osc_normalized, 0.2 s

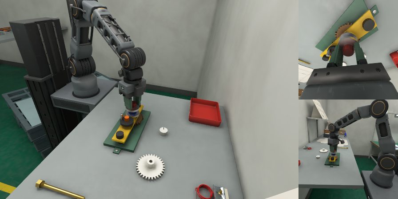R 430 -212 107, 0 0 -100, 53 85 0, 34. Base. Camera 621 -750 482, -19 83 -53, 97 25 5

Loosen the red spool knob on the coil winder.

[0.001, -0.002, -0.001, 0.000, 0.001, -0.651, 0.28, 0.000, 0.000, 0.000]
